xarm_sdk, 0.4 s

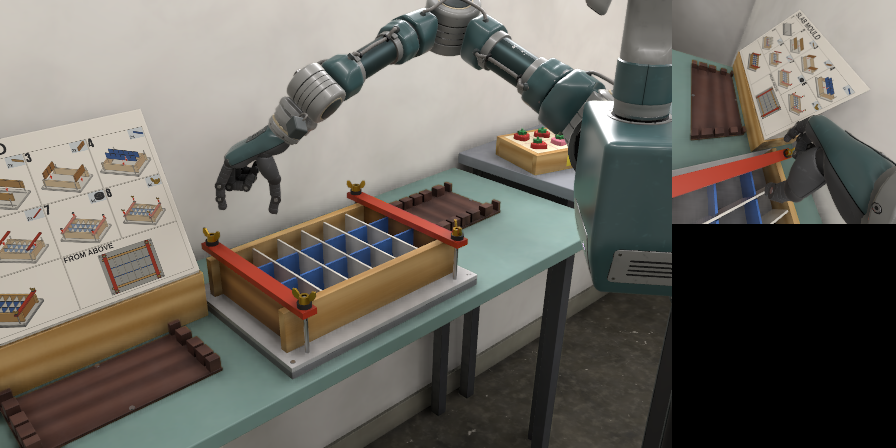R 630 -76 196, 9 1 -100, 99 13 9, 47, tips 15 4 124, 15 89 126, 6 44 74, -10 40 66, -22 39 60. Base. Camera 274 926 660, 18 -88 -43, -98 -19 -3
arm.set_servo_cartesian([629.5, -75.7, 196.5, 174.8, 0.1, 97.6])
arm.set_gripper_position(417)
arm.move_thumb(14.7, 4.3, 124.4)
arm.move_index(15.1, 89.2, 125.5)
arm.move_middle(6.0, 43.7, 74.0)
arm.move_ring(-9.9, 40.1, 65.8)
arm.move_little(-21.5, 38.6, 60.0)
base.move(0.0, 0.0, 0.0)

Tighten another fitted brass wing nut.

arm.set_servo_cartesian([581.2, -14.8, 230.1, 177.9, 0.3, 96.6])
arm.set_gripper_position(420)
arm.move_thumb(14.6, 4.3, 124.3)
arm.move_index(15.3, 89.5, 125.8)
arm.move_middle(5.7, 44.0, 74.4)
arm.move_ring(-10.0, 39.9, 66.2)
arm.move_little(-21.3, 38.6, 60.1)
base.move(0.1, 0.1, 0.0)
